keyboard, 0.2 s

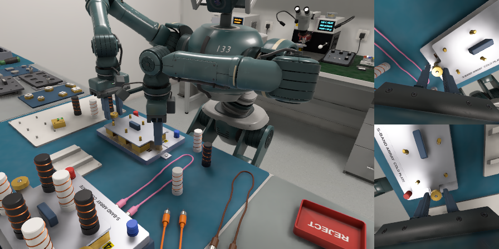R -224 372 727, 0 100 0, -67 0 -74, 33. L -68 373 594, 0 100 0, -5 0 100, 30. Base. Camera 430, 1 49 87, 100 -3 0

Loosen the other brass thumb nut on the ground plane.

R> x33 L> x30
